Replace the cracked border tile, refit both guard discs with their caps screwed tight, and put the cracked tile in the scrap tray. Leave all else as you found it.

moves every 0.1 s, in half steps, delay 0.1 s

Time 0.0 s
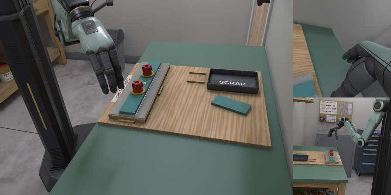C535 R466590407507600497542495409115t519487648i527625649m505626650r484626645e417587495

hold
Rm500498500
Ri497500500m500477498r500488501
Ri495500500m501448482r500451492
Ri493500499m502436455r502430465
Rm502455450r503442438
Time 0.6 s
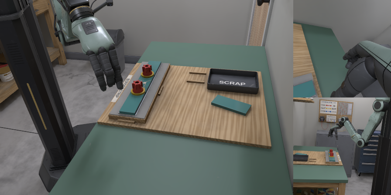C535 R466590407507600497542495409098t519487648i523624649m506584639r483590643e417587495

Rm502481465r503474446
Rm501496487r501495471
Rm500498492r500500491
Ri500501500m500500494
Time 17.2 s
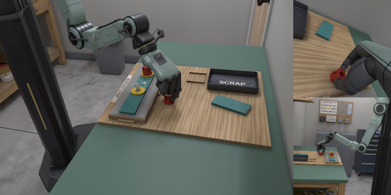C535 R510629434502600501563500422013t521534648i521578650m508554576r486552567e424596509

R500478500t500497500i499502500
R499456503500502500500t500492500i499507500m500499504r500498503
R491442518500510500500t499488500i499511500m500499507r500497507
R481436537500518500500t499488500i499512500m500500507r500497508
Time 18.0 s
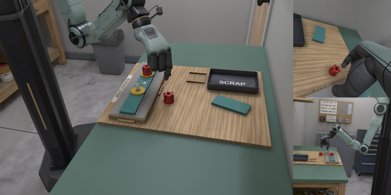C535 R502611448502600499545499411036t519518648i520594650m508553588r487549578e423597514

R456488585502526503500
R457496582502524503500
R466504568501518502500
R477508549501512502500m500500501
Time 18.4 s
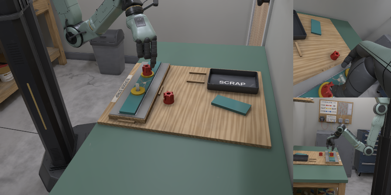C535 R493608466501600499528499404037t520518648i520594650m508553589r487549579e416600522

R488506525502506503500
hold
hold
hold
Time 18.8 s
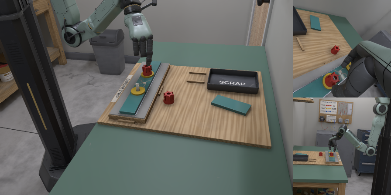C535 R491609471500600500524500403037t520518648i520594650m508553590r487549579e413600525

hold
R500518500t500503500i500497500
R501538502t500507500i500493500
R501538502t500510500i500490500
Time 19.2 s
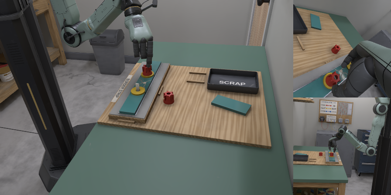C535 R491612471500600500524500403035t520519648i520593650m508553590r487549579e412600525

R500530500t500510500i501489500
R500522500t500509500i501489500
R500514500t500508500i501491500
Rt500508500i500496500
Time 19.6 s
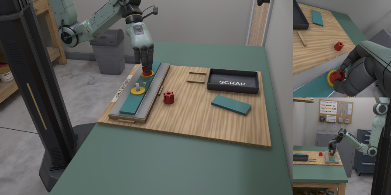C535 R491618471500600500524500403016t520531648i521579650m508553590r487549579e408601526

Rt500499500
Rt501509497i502487496m500500497r500500498
Rt501517495i503479493m500499496r500500496
Rt501517495
R499500503500498500500t502520494i504478492m500500496r500500497
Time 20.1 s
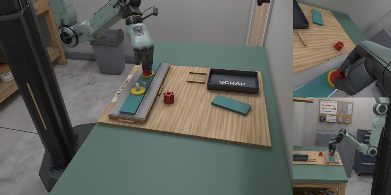C535 R491619471500600500524500403010t520535648i521576649m508552587r487549576e408601527

R499500503500488500500t502523492i505475490m500500496r500500497
R499500503500472500500t502527490i505471488m500500496r500500497
R501500502500452500500t503530489i505468486m500500496r500501497
R500498500502436499500t503530488i506467485m500500496r500501497
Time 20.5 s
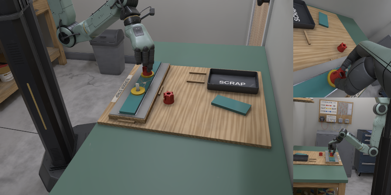C535 R491619471500600500538500408009t520536647i521576649m508552582r487549573e406601527

R498498501502430499500t504531488m500500496r500501497
R498500501499432498500m500500497r500501497
R499498503499438498500
R499498503500462500500t505530488m500501498r500501498
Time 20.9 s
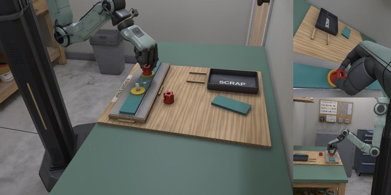C535 R491619471500600500579500439009t519537647i523575649m508552577r487550569e401601529

R501500502502486499500
hold
R499498503
Rt504523492i502475490
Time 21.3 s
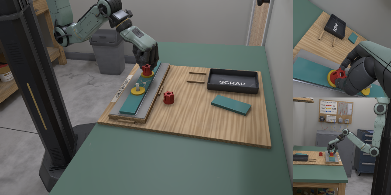C535 R491619471500600500586500448009t519536647i523575649m508553576r486551567e402601529

Rt501508498i500491497
R498496501t500499500i501500500
R498494501i501500500
R499494506t501499500i501500500
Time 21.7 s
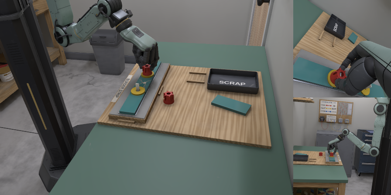C535 R491619471500600500586500448012t518535647i523578650m508553576r486551567e402601529

R496494512
R492496517t501497500i501501500
R494496523500502500500t501492500i500504499m500499504r500499504
R496496529t501491501i498505499m500499508r500498507
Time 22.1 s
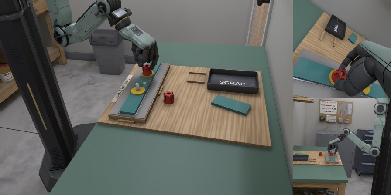C535 R490618474501600500585500448017t519533647i523584651m508553576r486551567e401601530

R489496534t501494501i498504499m500498509r500497508
R482498534500502500500t500498501i497502500m499500507r500499507
R471500525m499501506r500500505
R463500510i498498499r500500503
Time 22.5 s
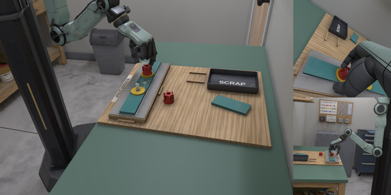C535 R487617480501600500584499446027t519525649i519591650m508552586r487548577e396601533

R462500494501502502500i499496499r500500502
R465500480501504502500
R475500466i499498500
R489500459500502500500
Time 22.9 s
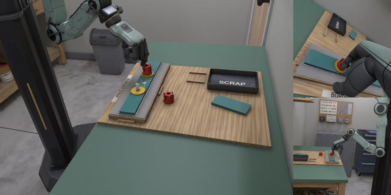C535 R480617479500600500584500446026t519525649i519588649m508552589r487549580e391600537

R506498459
R520498465498504501500m500500501
R532500479i498501501
R538500491500502500500
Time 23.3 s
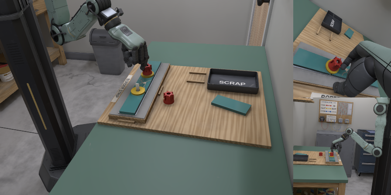C535 R482617471500600500583500444024t519525649i520585649m508552589r487549580e396601534

R539500508500502500500i498502501
R536500524
R523500535500502500500i499501500
R510498539
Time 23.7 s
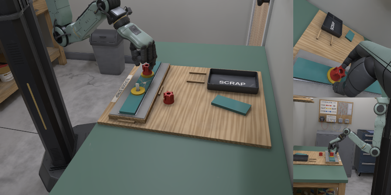C535 R489617473500600500582500443026t519526649i519589651m508552589r487549580e400601530

R494498541i499498499
R480498535500502500500
R468500521i500496499
R462500509i500495499
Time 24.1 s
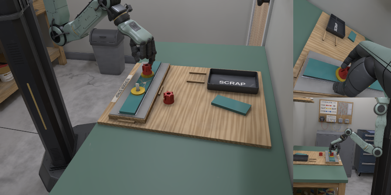C535 R487616481500600500581500441027t519526649i519590650m508552590r487549580e396601532

R463500491502502499500
R467500476
R478498467500502500500
R490500461
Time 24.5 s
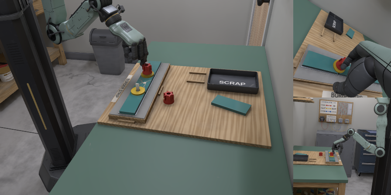C535 R480616479501600500581500441025t519525649i520586649m508552589r487549580e391600536

R509500463499502503500
R522498468500504500500i499501501
R533500480500504500500i499502501
R539500493i499504501
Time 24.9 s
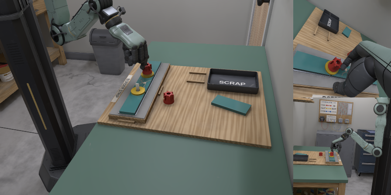C535 R482616471501600501579500439024t519525649i520584650m508552589r487549580e396601533

R538500510
R535500527500502500500i499503500
R523500538
R509498542
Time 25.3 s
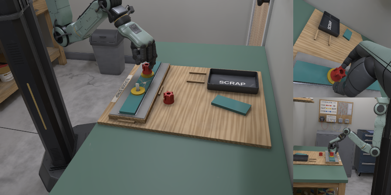C535 R490616474500600500578500438026t519526649i519589650m508552590r487549580e400601530

R491498540500500500500
R478498532500502500500i500498499
R467500520i500496499
R460500505500502500500
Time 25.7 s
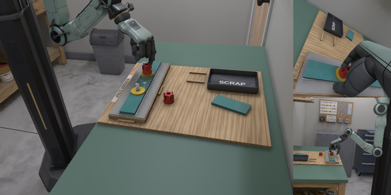C535 R487615482500600500578500437027t519526649i519591650m508552590r487549580e396601532

R462500490i500496500
R469498475500502500500
R481500465i500498500
R495500460501504502500
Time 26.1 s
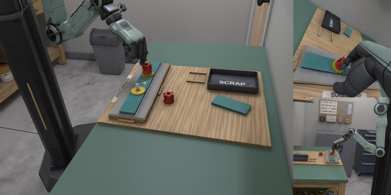C535 R480615479500600500577500436025t519525649i520586650m508552590r487549580e391600536

R510500462
R523500470500502500500i499502500
R534500482
R539500498500502500500i499504501
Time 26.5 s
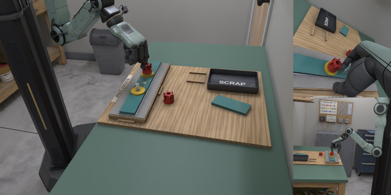C535 R483615471500600500576500435024t519525649i520584649m508552590r487549580e397601533

R539500515500502500500i499504501
R533500524
R522504507
R510508486500502500500i500499500
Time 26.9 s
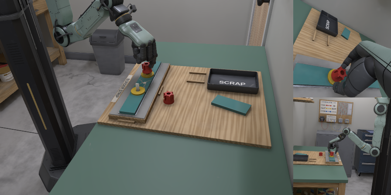C535 R490615474500600500575500434026t519526649i519588650m508552590r487549580e401601529

R503506483
hold
hold
R499500503
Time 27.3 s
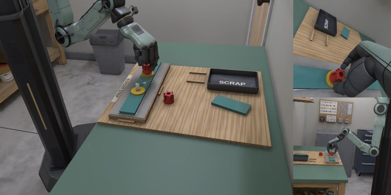C535 R491616471500600501575501433025t519526649i519587650m508552590r487549580e403601528

hold
hold
R500500500500488500500t500503500i500494500
R501500502499478498500t500507500i501491500
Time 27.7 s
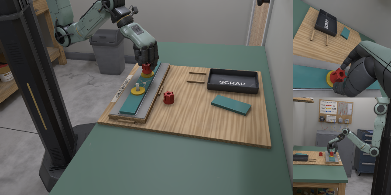C535 R491616471500600500576500434025t519526649i519587650m508552590r487549580e402601528

R500500500499478498500t500510500
R498500501500482500500t500506500i501493500
R500500500500490500500t500504500i500495500
Rt500499500i500497499
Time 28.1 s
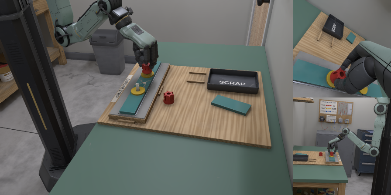C535 R491616471500600500585500447013t519534649i520579651m508552590r487549580e402601528

Rt501510497i502487496m500500498r500500498
Rt502521493i503478492m500500496r500500496
R498498501t503528490i505473490
R498494501t502524492i504475491m500500496r500500496
